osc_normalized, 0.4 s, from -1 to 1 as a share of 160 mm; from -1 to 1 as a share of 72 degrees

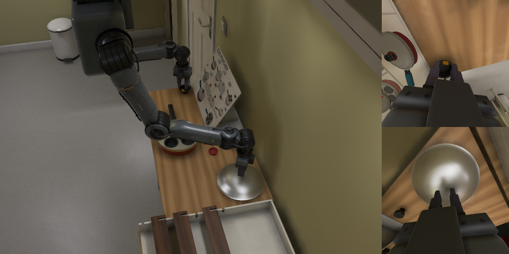R 504 -351 78, 1 1 -100, -51 -86 -1, 24. L 369 316 74, -1 0 -100, -87 50 0, 30. Base. Camera 65 -1381 1428, 14 70 -70, 98 -21 -1

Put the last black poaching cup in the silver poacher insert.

[0.000, 0.000, 0.000, 0.000, 0.000, 0.000, 0.49, 0.012, 0.029, -0.028, -0.002, 0.000, -0.002, 0.35, 0.000, 0.000, 0.000]
